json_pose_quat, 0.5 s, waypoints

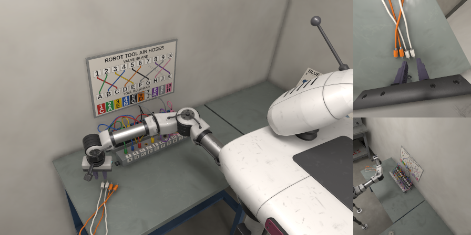R 712 391 85, 19 -9 -98, 41 91 0, 24. Base. Camera -142 542 1025, 69 -41 -60, -47 -88 6
{"arm": {"position": [0.712, 0.391, 0.085], "rotation": [0.100, 0.210, 0.972, -0.023], "gripper": 0.024}, "base": [0.000, 0.000, 0.000]}

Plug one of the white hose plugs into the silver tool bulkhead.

{"arm": {"position": [0.694, 0.414, 0.019], "rotation": [0.315, 0.187, 0.928, -0.062], "gripper": 0.030}}
